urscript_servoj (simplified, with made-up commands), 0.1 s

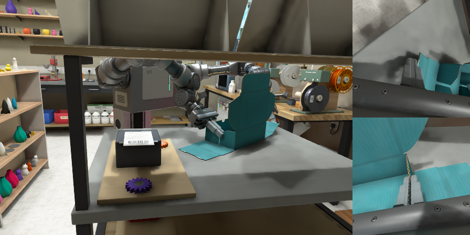R joints 112 9 -124 115 -75 -53 24, 637 -131 47, 89 -3 -45, -4 -100 -1, 3. L joints 104 45 -110 97 -35 -2 -28, 678 225 36, 55 -45 -70, -3 -85 53, 0. Torso joints 614. Base. Camera 1087 -805 289, -69 69 -23, 70 72 3
right: servoj([1.9562, 0.1543, -2.1696, 2.0073, -1.3025, -0.9193, 0.4189])
right: rq_move(249)
left: servoj([1.8104, 0.7909, -1.9157, 1.6918, -0.6055, -0.0333, -0.4943])
left: rq_move(255)
set_torso([0.614])
set_base([0.000, 0.000, 0.0000])

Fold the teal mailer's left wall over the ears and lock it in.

right: servoj([1.9483, 0.1372, -2.1768, 1.9961, -1.3170, -0.9176, 0.4273])
right: rq_move(255)
left: servoj([1.8664, 0.7446, -1.8792, 1.6979, -0.6720, -0.0243, -0.4206])
left: rq_move(213)
set_base([0.000, 0.000, 0.0004])
